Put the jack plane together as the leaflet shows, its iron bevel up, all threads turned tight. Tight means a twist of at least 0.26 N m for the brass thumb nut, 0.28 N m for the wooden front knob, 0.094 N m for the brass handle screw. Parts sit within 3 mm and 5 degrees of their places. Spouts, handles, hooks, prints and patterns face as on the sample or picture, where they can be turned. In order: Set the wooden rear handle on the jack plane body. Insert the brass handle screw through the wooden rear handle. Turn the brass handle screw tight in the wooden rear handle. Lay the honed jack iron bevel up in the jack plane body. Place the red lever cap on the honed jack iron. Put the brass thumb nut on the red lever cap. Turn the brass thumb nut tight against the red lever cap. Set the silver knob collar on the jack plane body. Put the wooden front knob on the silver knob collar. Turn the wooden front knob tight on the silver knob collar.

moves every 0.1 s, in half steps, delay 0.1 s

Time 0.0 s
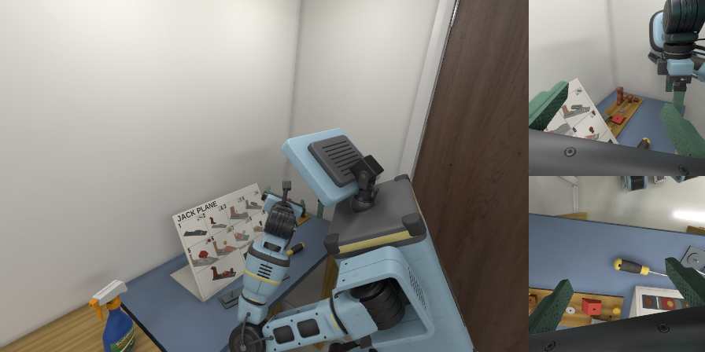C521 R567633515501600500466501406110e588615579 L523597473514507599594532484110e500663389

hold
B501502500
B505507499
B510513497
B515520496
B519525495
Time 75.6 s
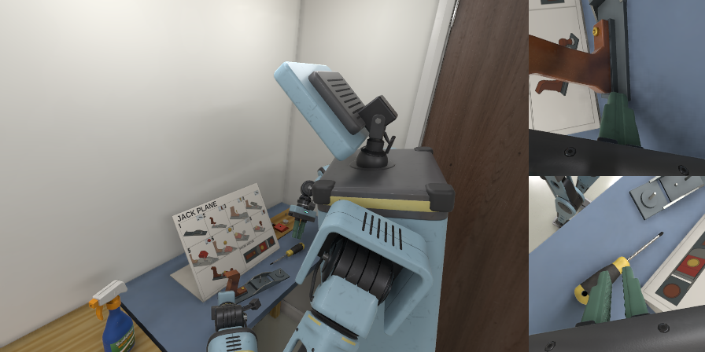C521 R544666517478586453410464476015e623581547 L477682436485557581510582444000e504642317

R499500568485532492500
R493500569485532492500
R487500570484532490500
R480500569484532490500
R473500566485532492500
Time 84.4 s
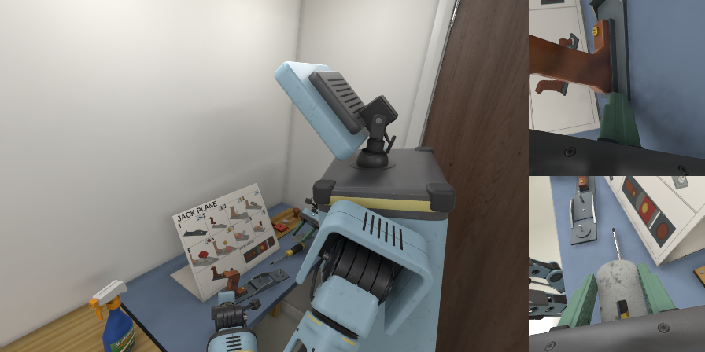C521 R545666513438560449437500577048e649623512 L477682436485557581510582444000e504642317

R468494404496502505500
R460496406495502503500
R453496410495502503500
R444496414497502504500
R437498418497502504500
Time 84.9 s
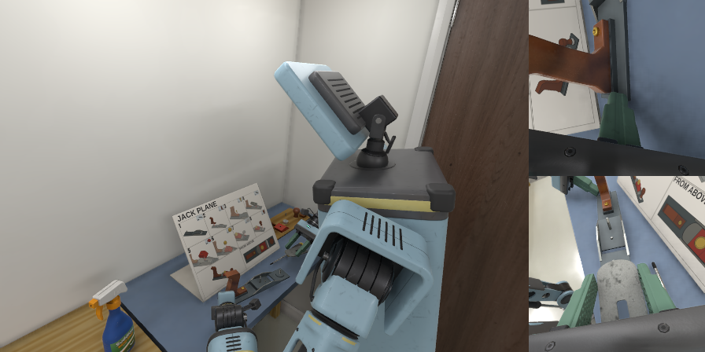C521 R535665487435556449439501579048e648629506 L477682436485557581510582444000e504642317

R431500423497502504500
R425502429497502504500e430574460
R420504433497502504500
R420506442497502504500
R424508454496502502500
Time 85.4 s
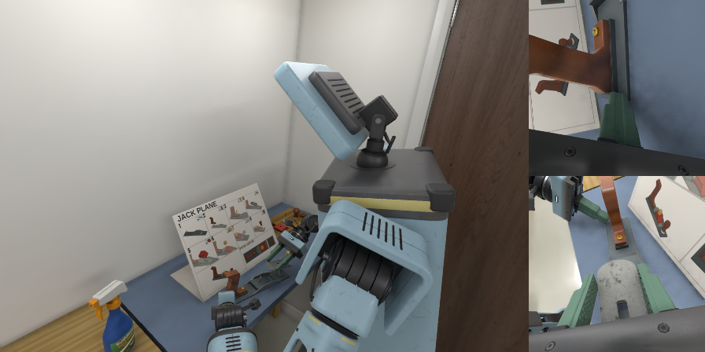C521 R515666467432552449440500580048e630647498 L477682436485557581510582444000e504642317

R433510467
R453514479
R475514491
R490508498
hold
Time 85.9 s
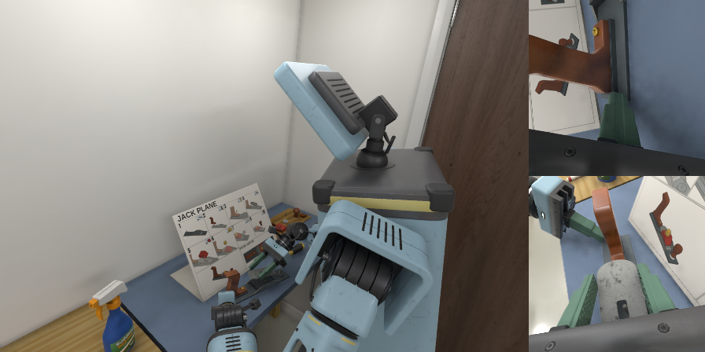C521 R501669460431551449441501581048e615656491 L477682436485557581510582444000e504642317

R500498500
hold
R500502500
R500510500499498503500
R500514500499496503500
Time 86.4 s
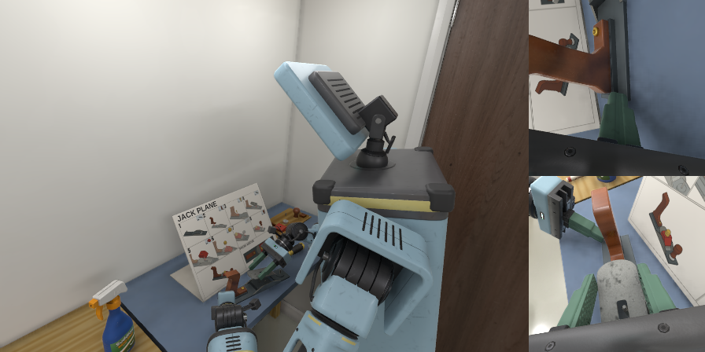C521 R501670460431551449441501581048e614656491 L477682436485557581510582444000e504642317

R500512500
R500512500
R500518500
R500522500
R500524500
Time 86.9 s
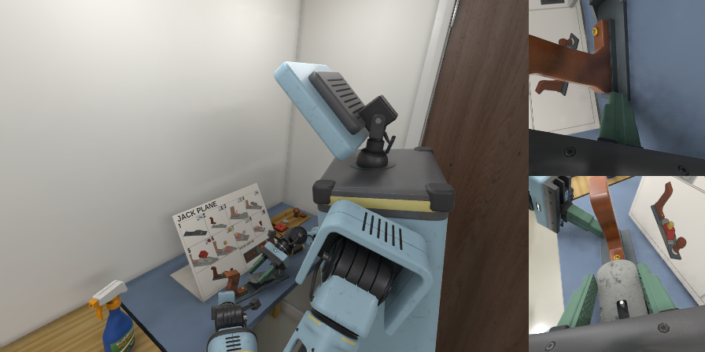C521 R501674460431550448440501580048e615656491 L477682436485557581510582444000e504642317

R500524500
R500520500
R500514500
R500508500
hold
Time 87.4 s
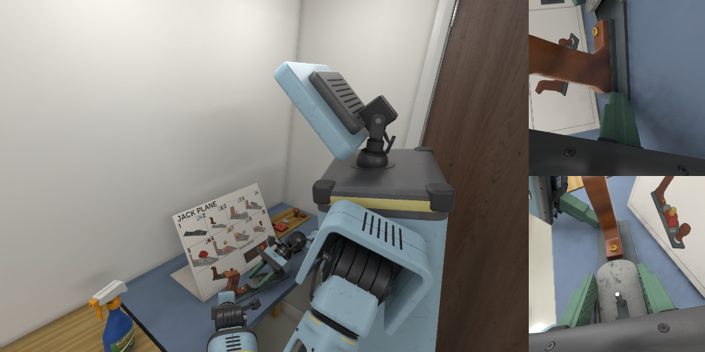C521 R501679460431550448440501580049e615655491 L477682436485557581510582444000e504642317

hold
R500502500500500500518
R500500500
hold
hold
R503494501
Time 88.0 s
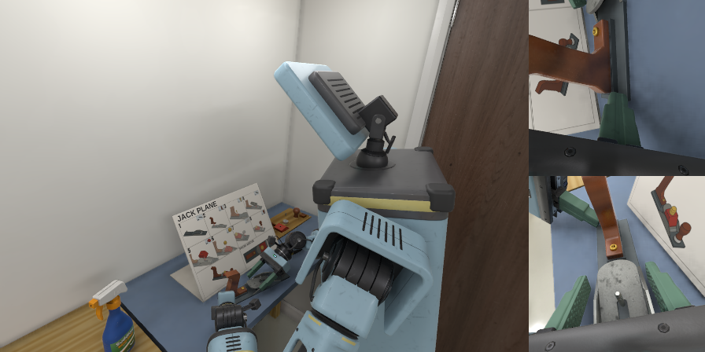C521 R501679460431550448440500580066e616655491 L477682436485557581510582444000e504642317

R507482505
R518470513
R535456520501498497500
R547448534503498496500e537476533
R553450558504496495500e544464549
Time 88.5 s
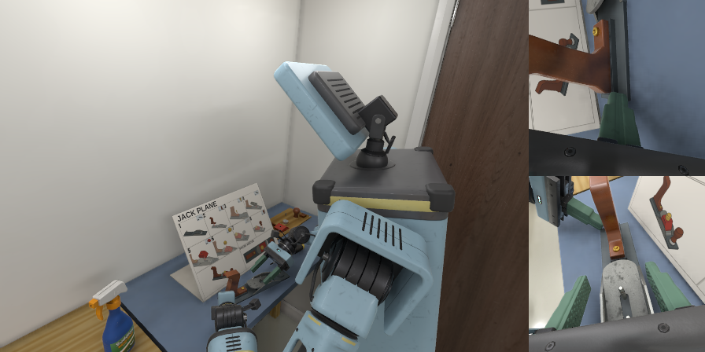C521 R506673463432551448439501580066e619653494 L477682436485557581510582444000e504642317

R553454576504494495500
R549462585504494495500
R545470591504496495500
R541474596504496495500
R536478599506496495500e524450546
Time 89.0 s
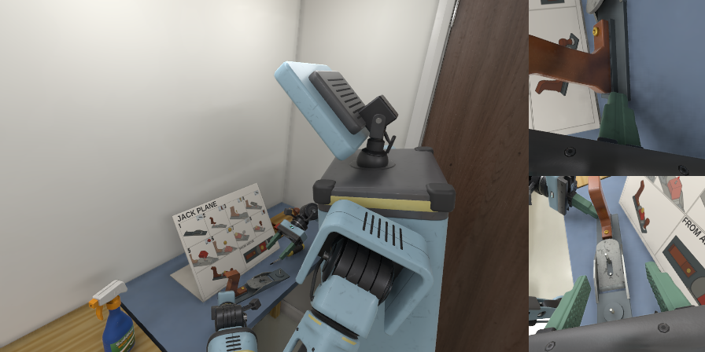C521 R520661483436556447436500577066e631639511 L477682436485557581510582444000e504642317

R532482601506496495500e516460535
R530484601504494495500e511464530
R528488602504494495500e504466529
R527494603505496493500e497472529
R522498603505496493500e490474532
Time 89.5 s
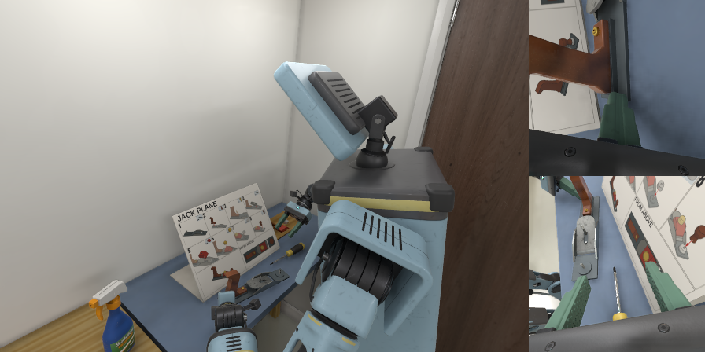C521 R529655511442562447432499573066e636628521 L477682436485557581510582444000e504642317

R519502605506496495500
R517508606506496495500
R512514606506494495500
R506522603506494495500
R499532598506496495500
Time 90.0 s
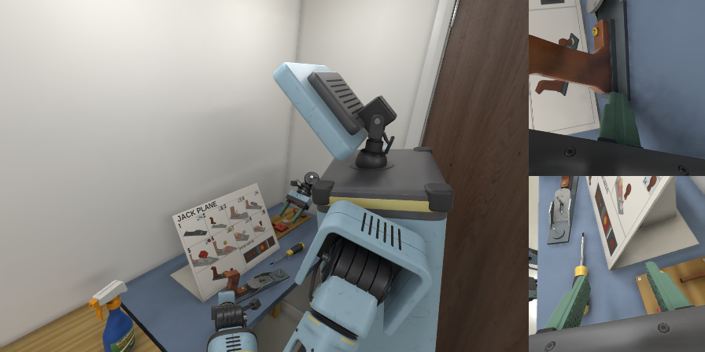C521 R534656540448567448429499570066e630621531 L477682436485557581510582444000e504642317

R491544583506496495500
R487548561504496495500
R485544532
R489532510
hold
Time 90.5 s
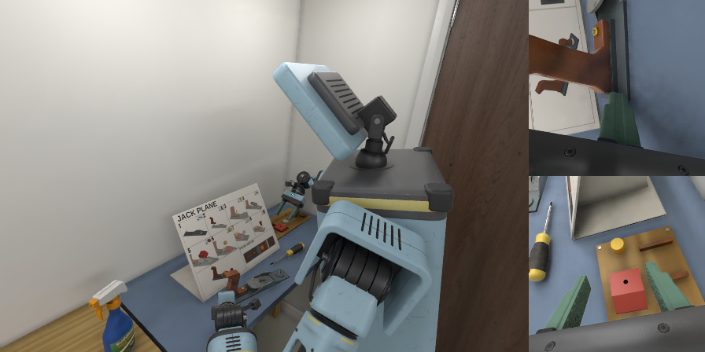C521 R532667560452570448426499567066e616620538 L477682436486557581510582444000e504642317

R498504501
hold
hold
R493514495501500497497
R489528492
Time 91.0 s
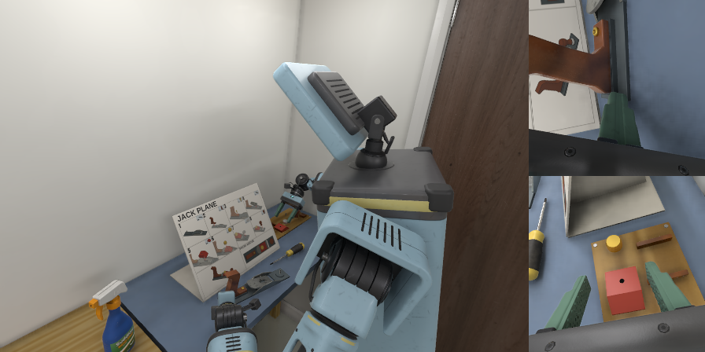C521 R531669560452571449426499568066e615621538 L477682436485557581510582444000e504642317

R488534490
R488536490502500499500
R488532490
R492526493
R495514496
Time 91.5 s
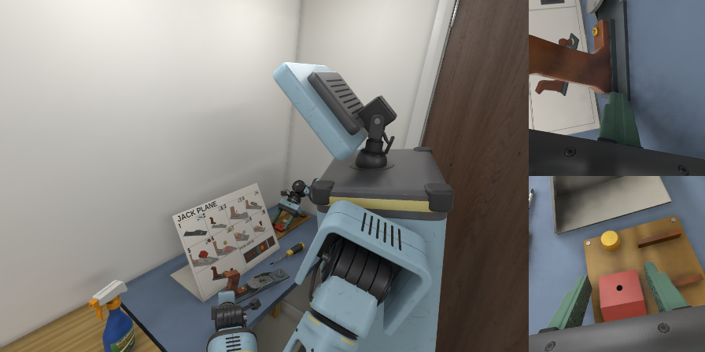C521 R528678557453572449426500568063e612625536 L477682436485557581510582444000e504642317

hold
R500500500
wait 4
R501500502
hold
hold
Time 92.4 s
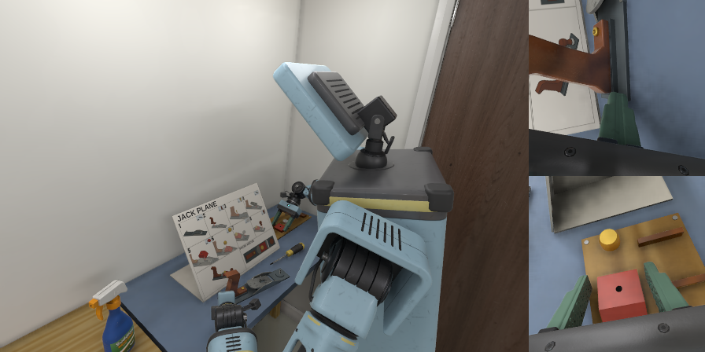C521 R528679557453572449426500568063e612625536 L477682436485557581510582444000e504642317

hold
R500502500500500500474
hold
hold
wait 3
R500484500
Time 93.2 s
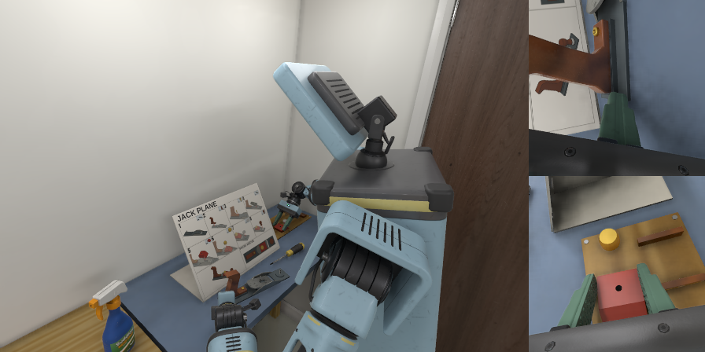C521 R528679557453572449426499568048e612625536 L477682436485557581510582444000e504642317

R504468498
R525462496e536482499
R549464486498502501500e558482490
R558470456496504502500e581492469
R554476427496506505500e588504452
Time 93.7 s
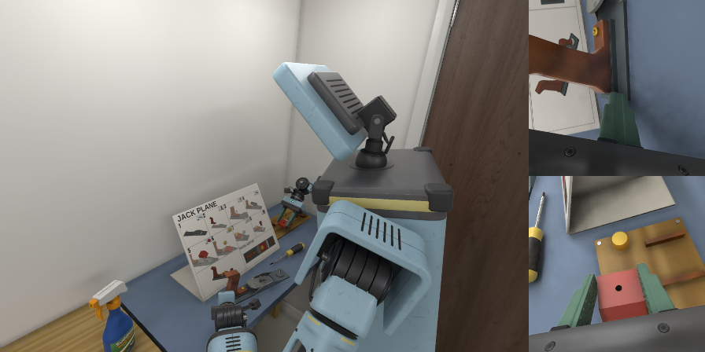C521 R534672555452572449427500568048e620622536 L477682436485557581510582444000e504642317

R539482405496506505500e578510446
R519484398496504505500e560514446
R501488394494504505500
R490490395494504505500
R481490395495504503500
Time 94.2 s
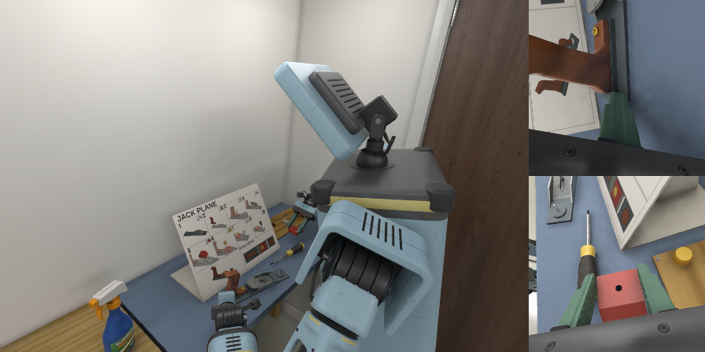C521 R542667530447568449430499572048e639625521 L477682436485557581510582444000e504642317

R475492396495506503500
R467492398496506505500
R462492400494504505500
R455494401494504505500
R452494403496504505500
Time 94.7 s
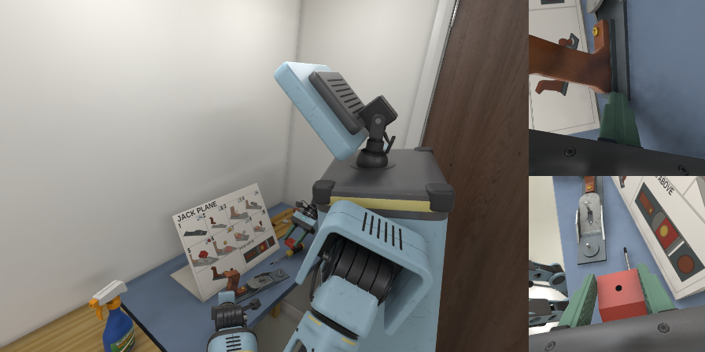C521 R535665501442564449434500575048e642630513 L477682436485557581510582444000e504642317

R447494406496506505500e462552470
R441498409496506505500e450562461
R434500412496504505500e438566455
R431500419496504505500
R430506430497504504500
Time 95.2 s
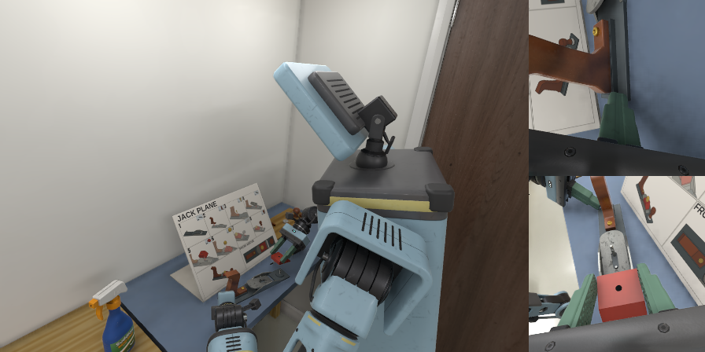C521 R519665475437559450438501578048e630645504 L477682436485557581510582444000e504642317

R435510444497504504500
R450516465
R470518482
R488512495
hold
